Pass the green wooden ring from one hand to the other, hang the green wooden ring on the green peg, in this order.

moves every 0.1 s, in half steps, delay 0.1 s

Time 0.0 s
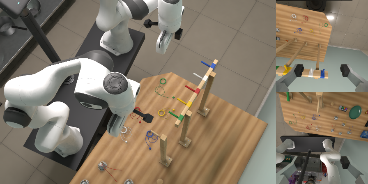C567 R474772343500600500461500408080e372772360 L516783431500600500539500592080e447773517

hold
L501506502500502500500
L499516503500504500500
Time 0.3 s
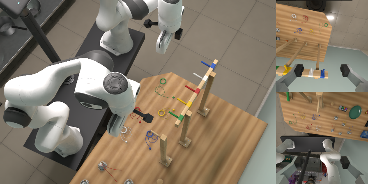C567 R474772343500600500461500408080e372772360 L516783431500600500539500592080e447773517

L497534508500508500500
L497554512500514500500
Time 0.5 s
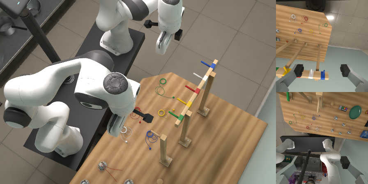C567 R474772343500600500461500408080e372772360 L515787432500600500542500591080e445772519

L494574516500520500500
L493590518500524500495
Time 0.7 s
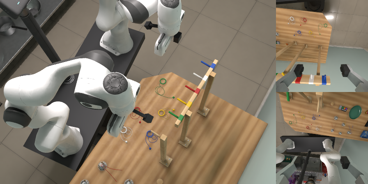C567 R474772343500600500461500408080e372772360 L515793433500600500547500588080e444772520

L493598520499526498500
L494602522499528498492
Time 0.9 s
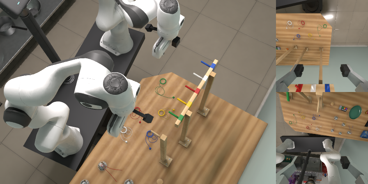C567 R474772343500600500461500408080e372772360 L514806435500600500558500582080e439773526

L494604522500528500500
L493604520500528500500
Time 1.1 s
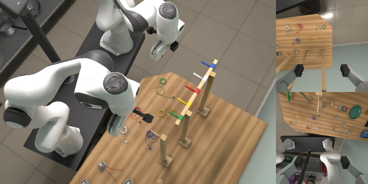C567 R474772343500600500461500408080e372772360 L514818438499600501566500575072e437773529

L494604518497528499496
L494604518497526499492
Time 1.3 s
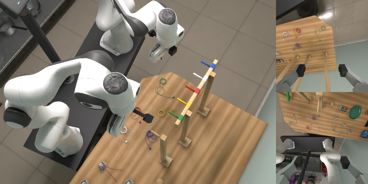C567 R474772343500600500461500408080e372772360 L513829440499600500574500567068e435773531

L494604518499526498500
L494604516499528498497
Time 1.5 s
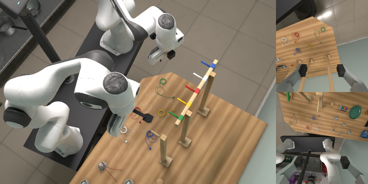C567 R474772343500600500461500408080e372772360 L512841442500600500581500559064e435773532

L494604516499528498500
L496606515500526500500
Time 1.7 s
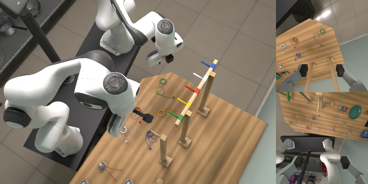C567 R474772343500600500461500408080e372772360 L512853443500600500587500550061e435773532

L497606512500526500500
L498606512497528499500
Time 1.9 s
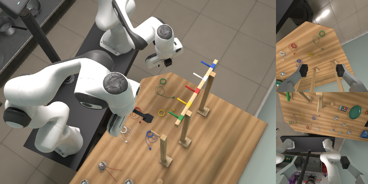C567 R474772343500600500461500408080e372772360 L511864445500600501591500541061e438773530

L497606512497528499500
L498606510500526500500
